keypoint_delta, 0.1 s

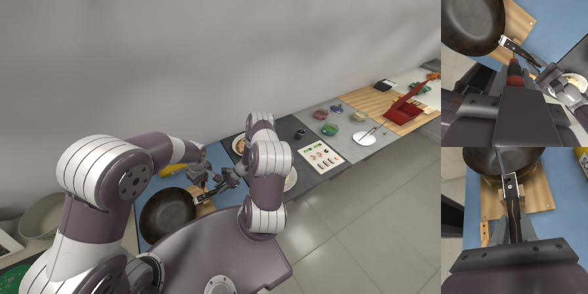R -12 782 313, -66 68 -31, -42 1 91, 27. L -83 610 278, 1 100 0, 68 0 73, 31. Base. Camera 892, 0 79 61, 100 0 0

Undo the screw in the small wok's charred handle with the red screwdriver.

R499500500489500523511500475 L502501499502500479497499519
